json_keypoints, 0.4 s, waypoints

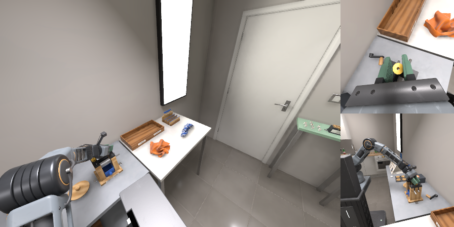R -156 -592 199, -63 -51 -59, -63 78 -1, 24. Base. Head -130 29. Camera -118 98 772, -56 -67 -49, -77 64 0
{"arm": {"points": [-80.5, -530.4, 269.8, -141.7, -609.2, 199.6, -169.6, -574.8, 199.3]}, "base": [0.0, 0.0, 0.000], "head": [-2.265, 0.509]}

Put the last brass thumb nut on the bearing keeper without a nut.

{"arm": {"points": [-81.6, -530.5, 268.4, -150.2, -599.3, 197.4, -162.8, -583.8, 197.3]}}
